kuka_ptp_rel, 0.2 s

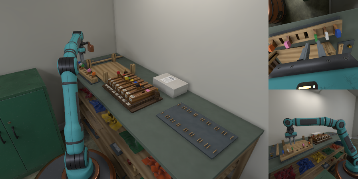R joints -66 23 65 0 92 60, 391 755 1003, 0 0 -100, -11 99 0, 25. Base. Camera -12 -847 1610, 45 73 -51, 85 -53 -1

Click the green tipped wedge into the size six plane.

PTP_REL {A1 -0.31, A2 0.36, A3 0.08, A4 0.01, A5 -0.46, A6 0.31}
